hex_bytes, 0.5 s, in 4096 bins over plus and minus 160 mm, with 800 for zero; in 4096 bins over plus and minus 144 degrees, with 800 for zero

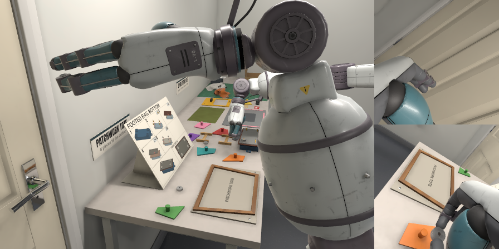R 232 544 1197, -1 100 0, -43 -1 -90, 9, tips 24 37 133, 26 76 135, 9 55 82. L -120 48 419, -73 9 68, 66 -19 73, 119, tips 21 14 152, 30 -130 154, 6 -130 154. Base. Camera 636, 0 36 93, 100 1 0

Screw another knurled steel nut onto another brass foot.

97A6317F28047FF633FFF800800800800800800800800800800800800800800800000800800800800800800800800800800800800
